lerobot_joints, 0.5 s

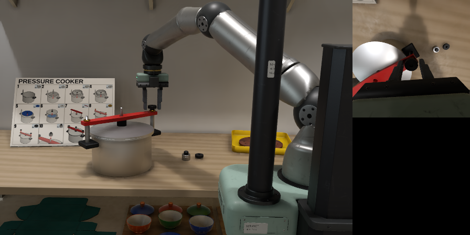R joints -47 52 -17 59 14 71 18, 562 423 206, 0 0 -100, 23 -97 0, 40. Torso joints 579. Base. Camera -830 323 498, 97 1 -23, 1 -100 2
{"j1.pos": -47.1, "j2.pos": 52.3, "j3.pos": -17.1, "j4.pos": 58.7, "j5.pos": 14.5, "j6.pos": 70.7, "j7.pos": 18.3, "grip.pos": 37, "t1.pos": 579.3, "forward.pos": 0.0, "left.pos": 0.0, "turn_left.pos": 0.0}

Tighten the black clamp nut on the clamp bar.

{"j1.pos": -40.2, "j2.pos": 51.3, "j3.pos": -2.5, "j4.pos": 58.8, "j5.pos": 2.0, "j6.pos": 69.8, "j7.pos": -42.7, "grip.pos": 37, "t1.pos": 579.4, "forward.pos": -0.1, "left.pos": 0.0, "turn_left.pos": 0.0}
